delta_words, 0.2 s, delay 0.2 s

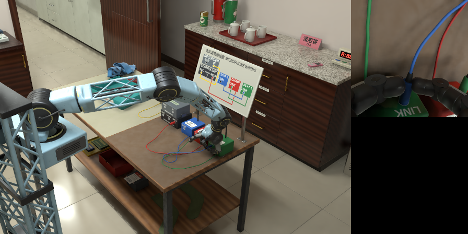R 177 1243 1779, -21 93 31, -70 -37 62, 6, tips 0 -18 157, 30 95 176, 0 12 160, -30 98 175. Base. Camera 1280, 0 51 86, 100 0 0

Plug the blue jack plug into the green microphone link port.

R right 2 up 1 away 4 ccw 1 close 6t500509495i500500500m500485491r500500500 B500500500
